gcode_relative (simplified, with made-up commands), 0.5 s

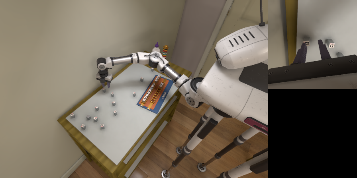R 846 202 81, 0 0 -100, -92 -40 0, 33. Base. Camera 191 680 967, 40 -51 -76, -78 -63 1

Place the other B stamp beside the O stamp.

G91 G1 X13.4 Y13.9 Z-8.4 A-0.1 B-0.2 C-7.1 S33.5
